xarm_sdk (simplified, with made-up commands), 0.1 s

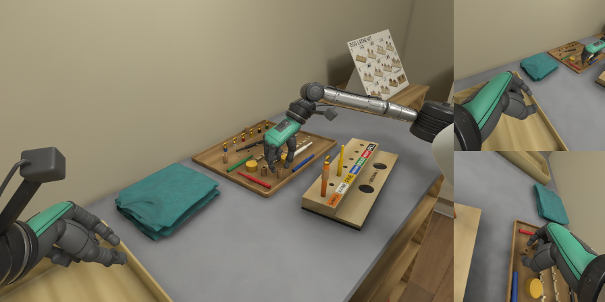R 648 -167 43, -1 0 -100, 47 88 0, 14, tips 15 26 124, 15 67 125, 6 43 74, -10 40 66, -22 39 59. L 615 343 191, -19 -54 -82, -94 35 -1, 11, tips 15 -28 125, 15 -65 125, 6 -44 74, -10 -40 66, -22 -39 60. Base. Camera 297 456 489, 58 -66 -48, -77 -63 -7
right.set_servo_cartesian([647.7, -167.5, 42.6, -179.9, -0.3, 152.1])
right.set_gripper_position(126)
right.move_thumb(14.8, 26.2, 123.9)
right.move_index(15.5, 67.4, 125.2)
right.move_middle(6.1, 43.4, 74.1)
right.move_ring(-10.0, 40.2, 65.8)
right.move_little(-21.6, 38.7, 59.1)
left.set_servo_cartesian([615.2, 342.7, 191.0, -179.6, -35.0, -110.6])
left.set_gripper_position(98)
left.move_thumb(15.4, -28.2, 124.7)
left.move_index(15.1, -65.0, 125.1)
left.move_middle(6.3, -43.6, 74.2)
left.move_ring(-9.9, -40.2, 65.8)
left.move_little(-21.6, -39.1, 59.7)
base.move(0.0, 0.0, 0.0)

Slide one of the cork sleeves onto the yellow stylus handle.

right.set_servo_cartesian([647.3, -166.7, 32.1, -180.4, -0.2, 152.1])
right.set_gripper_position(122)
right.move_thumb(14.6, 26.0, 123.9)
right.move_index(14.9, 66.5, 124.9)
right.move_middle(5.8, 43.9, 73.8)
right.move_ring(-10.1, 40.2, 65.9)
right.move_little(-21.4, 38.8, 59.1)
left.set_servo_cartesian([614.9, 342.8, 191.3, -179.5, -35.0, -110.6])
left.set_gripper_position(97)
left.move_thumb(15.5, -28.0, 124.9)
left.move_index(15.4, -65.2, 125.8)
left.move_middle(6.2, -43.5, 74.2)
left.move_ring(-10.0, -40.2, 65.9)
left.move_little(-21.4, -39.1, 59.8)
